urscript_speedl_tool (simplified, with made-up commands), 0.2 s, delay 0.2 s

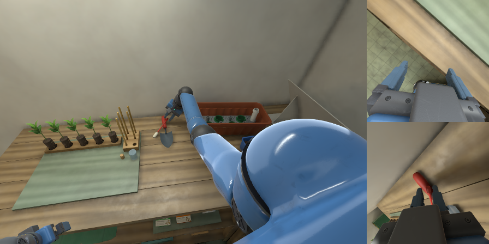R -93 655 742, -47 87 14, 80 49 -34, 24. L -446 644 122, -26 91 33, 78 0 62, 94. Base. Camera 708, 0 68 73, 100 0 0

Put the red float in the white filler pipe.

right: speedl(in_tool([0.002, -0.003, 0.018, 0.00, 0.00, 0.00]), a=5)
right: rq_move(190)
left: speedl(in_tool([0.000, 0.000, 0.000, 0.00, 0.00, 0.00]), a=5)
left: rq_move(0)
set_base([0.000, 0.000, 0.00])
